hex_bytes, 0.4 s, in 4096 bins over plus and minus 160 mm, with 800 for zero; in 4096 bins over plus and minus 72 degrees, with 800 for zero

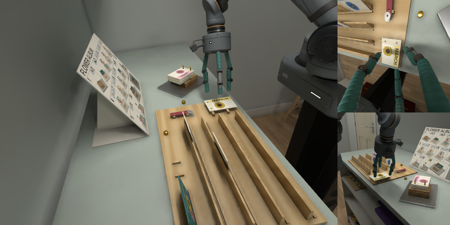R 153 394 684, 1 92 -39, -82 23 52, 79. Camera 461, -5 58 82, 100 9 0

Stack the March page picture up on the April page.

8A270589869E69796C384
